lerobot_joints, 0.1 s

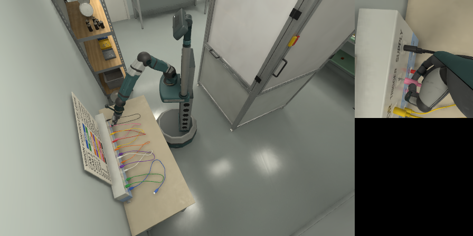R joints -43 35 101 14 141, 524 451 144, 33 83 -46, 17 -53 -83, 1, tips 16 34 106, 19 56 108, 7 45 62. Torso joints 621. Base. Camera 32 1108 1283, -2 -54 -84, -100 3 1
{"j1.pos": -43.3, "j2.pos": 35.3, "j3.pos": 100.7, "j4.pos": 14.1, "j5.pos": 141.0, "grip.pos": 1, "thumb_x.pos": 16.5, "thumb_y.pos": 34.4, "thumb_z.pos": 106.4, "index_x.pos": 18.6, "index_y.pos": 55.8, "index_z.pos": 107.7, "middle_x.pos": 6.6, "middle_y.pos": 44.9, "middle_z.pos": 62.2, "t1.pos": 620.7, "forward.pos": 0.0, "left.pos": 0.0, "turn_left.pos": 0.0}

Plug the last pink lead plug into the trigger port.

{"j1.pos": -43.1, "j2.pos": 36.1, "j3.pos": 99.3, "j4.pos": 14.8, "j5.pos": 140.9, "grip.pos": 0, "thumb_x.pos": 21.1, "thumb_y.pos": 55.3, "thumb_z.pos": 93.5, "index_x.pos": 23.0, "index_y.pos": 36.9, "index_z.pos": 94.7, "middle_x.pos": 6.6, "middle_y.pos": 44.8, "middle_z.pos": 62.3, "t1.pos": 620.7, "forward.pos": 0.2, "left.pos": 0.0, "turn_left.pos": 0.0}
